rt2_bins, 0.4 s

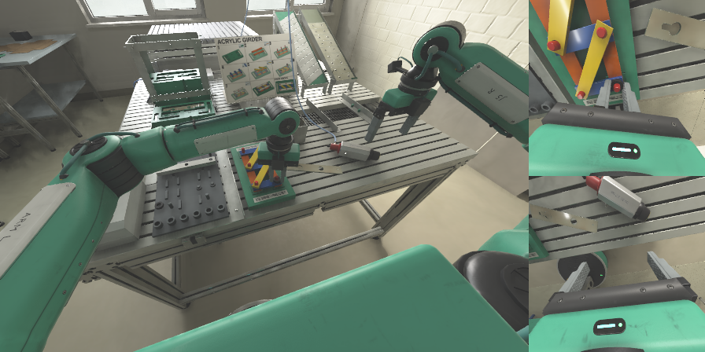R 449 -491 181, 0 -1 -100, 0 -100 1, 110. L 490 -180 52, -1 0 -100, -38 -92 1, 22. Camera 130 -27 484, 65 -20 -74, -30 -95 0

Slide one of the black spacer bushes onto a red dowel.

0 128 128 128 128 128 128 0 127 128 128 128 128 128 166
